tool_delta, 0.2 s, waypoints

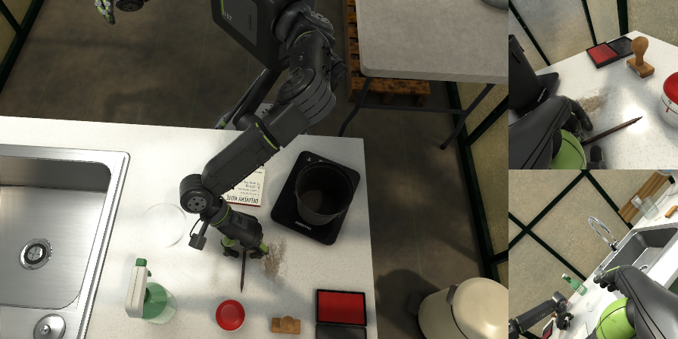R -291 614 764, 66 14 -74, -75 1 -66, 96, tips 15 -12 123, 21 106 124, 4 106 125, -13 107 122, -28 104 102. L -19 894 223, -3 94 -33, -100 -1 7, 12, tips 17 -28 106, 17 -66 107, 6 -43 75, -10 -40 66, -21 -39 60. Camera 891, 0 89 46, 100 0 0

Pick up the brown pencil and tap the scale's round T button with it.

R500499500500500500500 L498500505500500500499t500500500i500499500m500500500r500500500l500500500
